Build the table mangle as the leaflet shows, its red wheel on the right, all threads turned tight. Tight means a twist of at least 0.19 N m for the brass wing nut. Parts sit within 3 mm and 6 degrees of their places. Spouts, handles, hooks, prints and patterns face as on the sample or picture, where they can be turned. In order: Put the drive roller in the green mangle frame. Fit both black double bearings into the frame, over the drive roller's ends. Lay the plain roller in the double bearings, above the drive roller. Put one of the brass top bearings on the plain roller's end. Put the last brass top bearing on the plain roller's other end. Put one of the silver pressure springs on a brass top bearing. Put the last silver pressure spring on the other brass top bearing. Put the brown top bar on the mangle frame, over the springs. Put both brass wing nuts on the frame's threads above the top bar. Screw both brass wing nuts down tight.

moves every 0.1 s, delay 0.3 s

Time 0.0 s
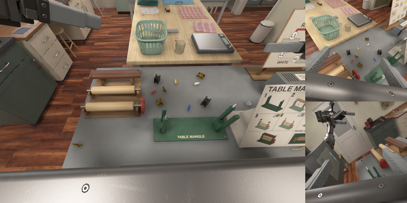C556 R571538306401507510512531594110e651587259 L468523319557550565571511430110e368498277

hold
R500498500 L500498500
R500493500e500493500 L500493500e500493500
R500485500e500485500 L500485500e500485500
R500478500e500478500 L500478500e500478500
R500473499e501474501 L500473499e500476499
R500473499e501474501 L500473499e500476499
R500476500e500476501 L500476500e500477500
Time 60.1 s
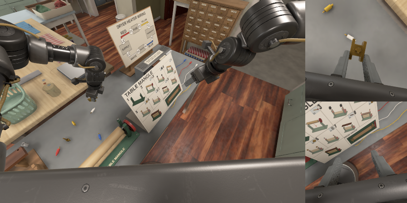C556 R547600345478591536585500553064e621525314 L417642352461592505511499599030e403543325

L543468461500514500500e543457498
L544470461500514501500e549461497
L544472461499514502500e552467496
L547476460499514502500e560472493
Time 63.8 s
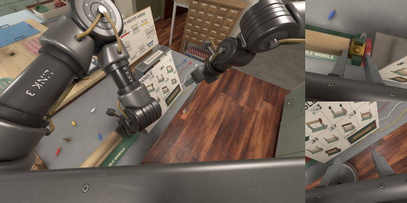C556 R547600345478591536585500553064e621525314 L467640307467591526561500579040e469532323

L502494498
L505486496500501500500e506483494
L510475494499504500500
L513462495496511500500
L514452502493518499500
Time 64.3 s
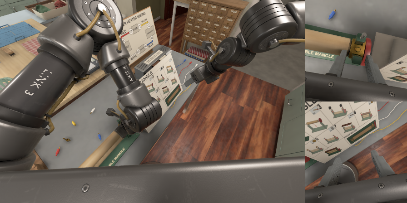C556 R547600345478591536585500553064e621525314 L468638307467591526561500579041e470531323

L510448516491523498500
L506449531490526498500
L501454544491528498500
L498460552492529498500e431474493
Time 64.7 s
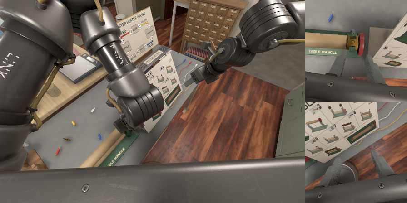C556 R547600345477590536585500553064e621525314 L473623307472592526574504567041e467517320

L495468556493530497500e437485493
L492476559494530497500
L490486562495530497500
L487497563496530498500
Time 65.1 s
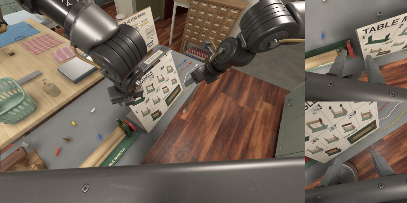C556 R547600345478591536585500553064e622525314 L474605324484596523594508533041e441501317

L487510562497530497503e475520507
L487525558498530497500e482527511
L490540549500530496500e487534514
L494553538501530496500
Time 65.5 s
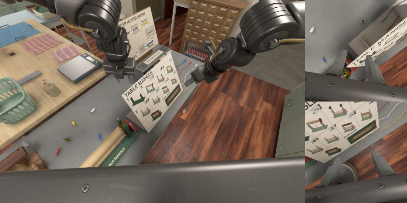C556 R547600345478591536585500553064e621525314 L470600349496598519600505492041e422503317

L498560527502530496500
L501564520502530496500e491557516
L504567514503530496500e492561514
L506568510504530495500e492562510
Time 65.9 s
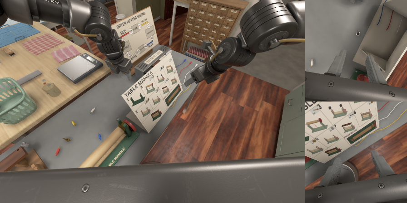C556 R547600345478591536585500553064e621525314 L466616367509598517588500453044e416515322

L508564507505528495500e498556507
L509561505505526495500e500557505
L509550503504521496500e505547503
L507537501503515497500e505534501
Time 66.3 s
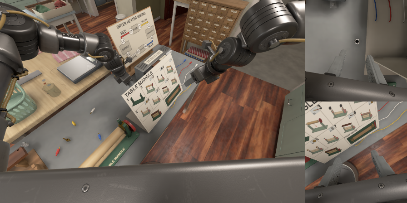C556 R547600345478591536585500553064e621525314 L467642374522597514562498422044e414538328

L505519500503509498500
L503509498
hold
hold
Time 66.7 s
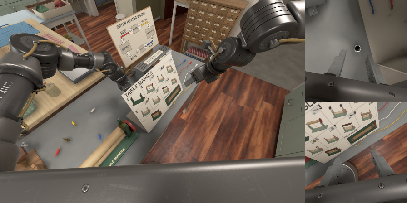C556 R547600345478591536585500553064e621525314 L470659375530595512540499408044e415555329

hold
L501500500
hold
L501500500
L501500500
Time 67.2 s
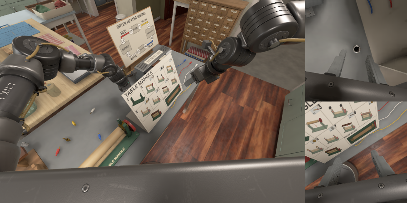C556 R547600345478591536585500553064e621525314 L470660375530594513538500408044e415557329

hold
hold
hold
L501504500
L502508501
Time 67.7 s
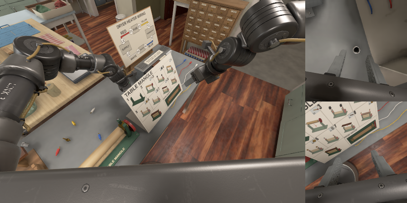C556 R547600345478591536585500553064e621525314 L470660375530594513538500408044e415557329

L504515501
L505519502500500501500
L506521502
L506519502
L504514501e505517498
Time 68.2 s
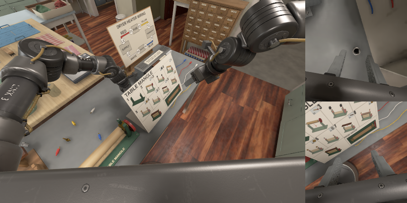C556 R547600345478591536585500553064e621525314 L471664376530594513538500408044e417560329

L502508501e501515498
L500503500e500506499
L500501500e501501500
hold
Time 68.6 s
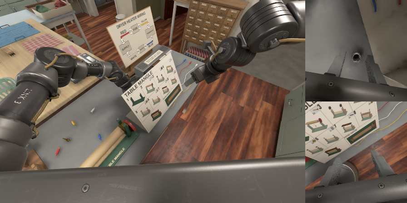C556 R547600345478591536585500553064e621525314 L474671376530595512538500407044e421567329

hold
hold
L500500500500500500460
L500500500500500500460
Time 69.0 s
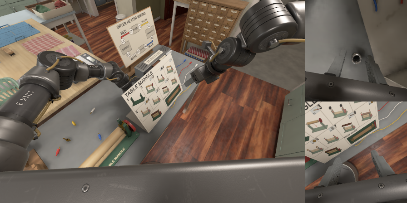C556 R547600345478591536585500553064e621525314 L474672376530595512538500408044e421569329

L500500500500500500460
hold
hold
hold
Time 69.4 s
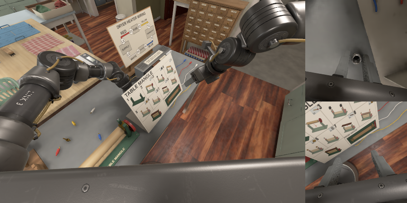C556 R547600345478591536585500553064e621525314 L474672377530595512538500408020e421569329

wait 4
L499500499
hold
L499500500
hold
hold
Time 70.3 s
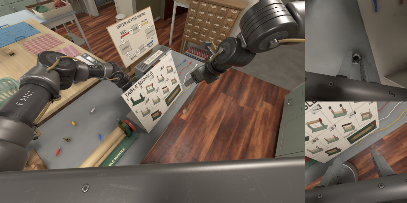C556 R547600345478591536585500553064e621525314 L474672376530595512538500408018e421569329

hold
L500495500
L500488500
L499472500500499500500
L499458500499496500500
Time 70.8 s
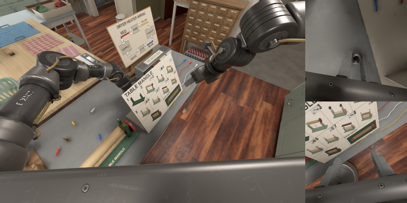C556 R547600345478591536585500553064e621525314 L474672376530595512538500408018e421569329

L498446500497488501500
L498441500494480503500
L496437500493474504500
L496434500494471504500
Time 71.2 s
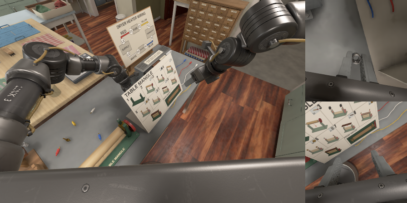C556 R547600345478591536585500553064e621525314 L473660377529595513542500409018e418561329

L495434499495470504500
L494433497495470504500
L494434492496470504500
L494435487497470504500e506455492
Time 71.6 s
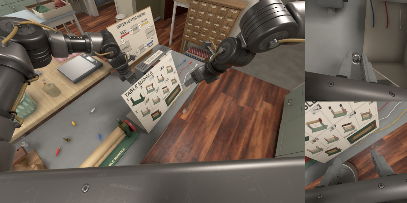C556 R547600345477591536585500553064e621525314 L472635377520597514571496430018e415545329

L496438477498470504500e505449487
L497443468498469503500e506442482
L499456454499470503500e506444479
L500469444500470503500e505452479
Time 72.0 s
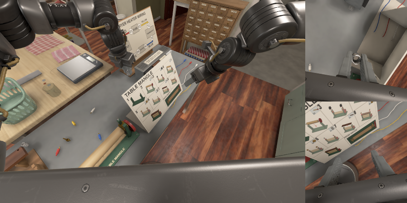C556 R547600345478591536585500553064e621525314 L469609373508598516593498465018e416529327

L501487436501470503500e508463482
L500501435501469503500e512476489
L499515436502469503500e519486495
L499525438503470503500e528491499
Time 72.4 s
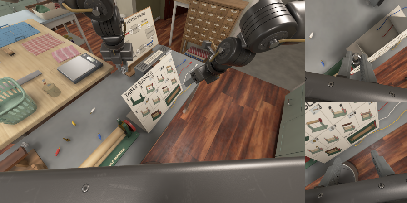C556 R547600345477591536585500553064e621525314 L469592355498598518600501505018e417507319

L497535442504470503500e536500505
L494540446504470503500e541512511
L492543454505472502500e543521515
L491541464505476502500e541527515
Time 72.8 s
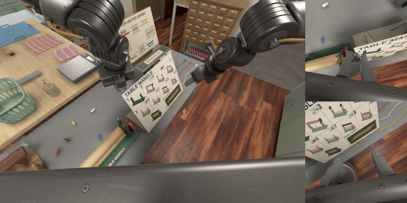C556 R547600345478591536585500553064e621525314 L468599330486597520589503545018e424499316

L493532476504482501500
L494522485503488501500
L497510493502494500500
L499503497500498500500
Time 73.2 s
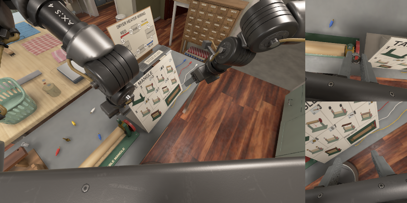C556 R547600345478591536585500553064e621525314 L465615313476595519567502574018e440506321

L500500499
hold
hold
L500502500
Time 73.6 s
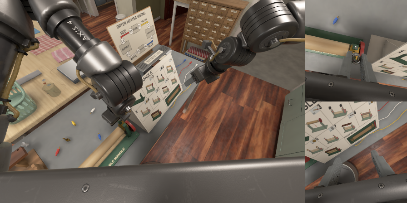C556 R547600345478591536585500553064e621525314 L464619310475595519561500579018e446511322

L500504500
L499509499
L499512499
L500516499
L500518500
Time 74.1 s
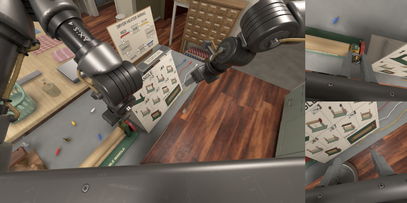C556 R547600345478591536585500553064e621525314 L464620310474595519561500579018e446512323

L500518500
L500516500501500500500
L500515499
L500514499
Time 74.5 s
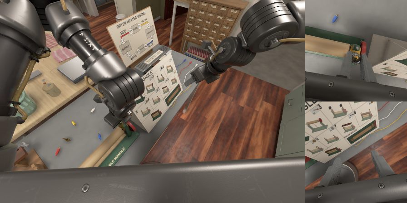C556 R547600345478591536585500553064e621525314 L464626310474595519561501579018e448518325

L499513500
L500511500
L500507500
L500504500
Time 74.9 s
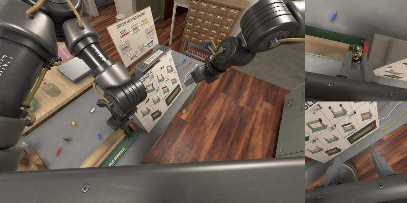C556 R547600345478591536585500553064e621525314 L464632310474595520561500579018e450525327

hold
hold
hold
L500500500500500500513
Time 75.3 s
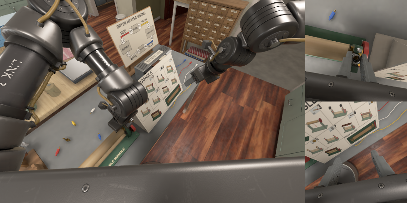C556 R547600345478591536585500553064e621525314 L464635310474595520561500579018e451529328

hold
hold
hold
L500498499
L501495498
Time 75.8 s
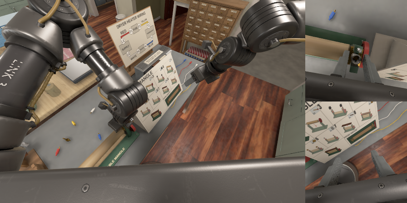C556 R547600345478591536585500553064e621525314 L464635310474595520561500579031e451529328

L503488497
L505481496
L500474498500497499500e494471492
L490470503499493498500
L475470510499489498500
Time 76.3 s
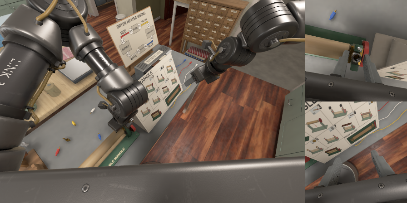C556 R547600345478591536585500553064e621525314 L464633309474595520561500579031e451527327

L460474516499487498500
L449481518499486498500
L442487518499485498500
L439494516499484498500e422497481
